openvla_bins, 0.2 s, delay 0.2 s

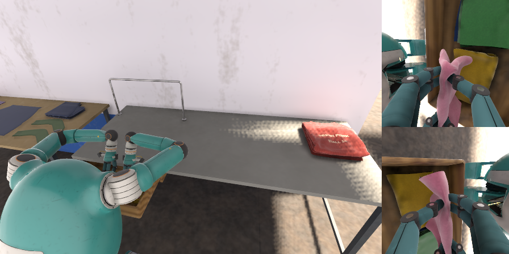R -343 292 1122, -7 99 11, -24 9 -97, 6, tips 0 -11 145, 12 12 147, -12 13 147. L -464 282 1154, -7 99 10, 24 -8 97, 5, tips 0 10 145, 12 -12 147, -12 -12 147. Base. Camera 1683, -6 -83 -55

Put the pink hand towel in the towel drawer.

131 137 141 131 128 127 0 128 128 128 128 128 128 128 128 128 130 137 141 131 128 128 0 128 128 128 128 128 128 128 128 128 128 128 128
